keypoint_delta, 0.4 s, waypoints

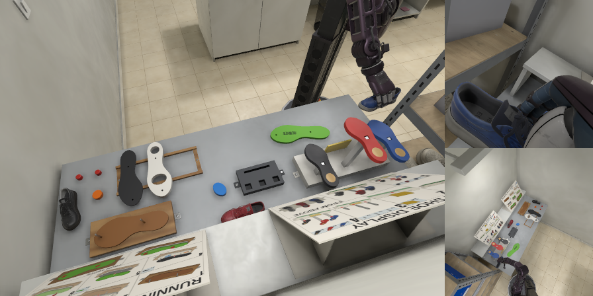R 547 641 607, 30 95 3, 39 -9 -92, 30, tips 14 14 104, 17 56 105, 3 58 105, -10 62 102, -23 67 92. Base. Camera 1640, -4 84 54, 100 4 0

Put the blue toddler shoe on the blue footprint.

R502486487525495464492497485t500508499i500494499m500497499r500500500l500500500 B500500500
